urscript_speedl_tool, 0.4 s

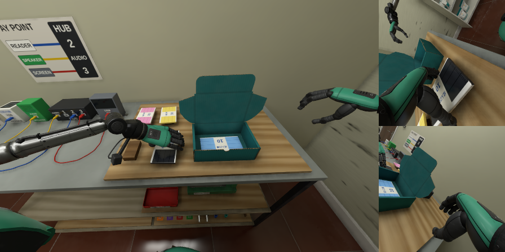R 409 271 360, -31 87 38, -53 -49 69, 48, tips 15 15 124, 21 78 126, 4 78 125, -12 79 122, -27 81 109. L -110 410 344, 7 89 44, -99 0 15, 96, tips 15 16 121, 21 -110 122, 4 -110 123, -13 -111 119, -28 -108 100. Base. Head 13 32. Camera 1271, -2 66 75, 100 4 0

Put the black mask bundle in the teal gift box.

speedl(in_tool([0.000, 0.000, 0.000, 0.00, 0.00, 0.00]), a=5) # right
rq_move(126) # right
set_thumb([0.000, 0.000, 0.000]) # right
set_index([0.000, 0.000, 0.000]) # right
set_middle([0.000, 0.000, 0.000]) # right
set_ring([0.000, 0.000, 0.000]) # right
set_little([0.000, 0.000, 0.000]) # right
speedl(in_tool([0.000, -0.001, 0.001, 0.00, 0.00, 0.00]), a=5) # left
rq_move(39) # left
set_thumb([0.007, -0.043, 0.010]) # left
set_index([0.000, 0.013, 0.007]) # left
set_middle([0.000, 0.045, 0.005]) # left
set_ring([0.000, 0.021, 0.005]) # left
set_little([-0.004, 0.019, 0.012]) # left
set_base([0.000, 0.000, 0.000])
set_head([0.00, 0.00])
